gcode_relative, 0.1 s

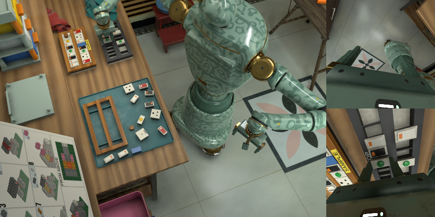R 308 -607 825, 0 0 -100, -91 42 0, 48. L 329 379 987, 0 0 -100, 0 -100 0, 110. Base. Camera 929 444 2214, -34 -32 -89, -70 72 1

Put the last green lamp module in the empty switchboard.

T1 G91 G1 X-0.1 Y0.1 Z-6.2 A0.0 B0.0 C0.0 S36.7
